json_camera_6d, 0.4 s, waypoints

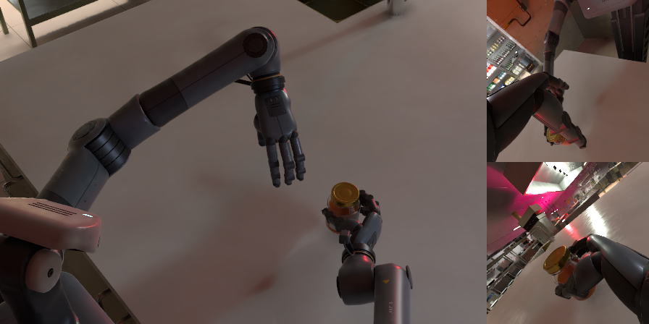R 213 92 1439, -47 -44 76, 87 -37 32, 62, tips 15 8 124, 27 86 125, 6 87 125, -16 88 121. L 57 -5 1323, 6 73 68, -30 -64 71, 96, tips 17 13 122, 29 -106 123, 6 -107 125, -18 -107 121. Camera 1153, -5 -73 -68
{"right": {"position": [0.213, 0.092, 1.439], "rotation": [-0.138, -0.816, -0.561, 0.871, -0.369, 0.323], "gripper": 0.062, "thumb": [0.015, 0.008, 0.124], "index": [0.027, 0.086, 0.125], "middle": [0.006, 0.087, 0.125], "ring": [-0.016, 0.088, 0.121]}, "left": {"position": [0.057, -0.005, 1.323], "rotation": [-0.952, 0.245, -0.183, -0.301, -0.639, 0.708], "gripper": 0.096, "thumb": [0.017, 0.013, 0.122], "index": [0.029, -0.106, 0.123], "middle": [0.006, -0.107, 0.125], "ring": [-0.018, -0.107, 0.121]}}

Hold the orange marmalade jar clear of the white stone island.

{"right": {"position": [0.149, 0.106, 1.423], "rotation": [-0.174, -0.794, -0.582, 0.701, -0.515, 0.493], "gripper": 0.047, "thumb": [0.021, 0.041, 0.119], "index": [0.026, 0.068, 0.124], "middle": [0.006, 0.078, 0.123], "ring": [-0.016, 0.083, 0.121]}, "left": {"position": [0.102, 0.016, 1.329], "rotation": [-0.996, 0.091, -0.008, -0.068, -0.686, 0.724], "gripper": 0.096, "thumb": [0.017, 0.013, 0.122], "index": [0.029, -0.106, 0.123], "middle": [0.006, -0.107, 0.125], "ring": [-0.018, -0.107, 0.121]}}
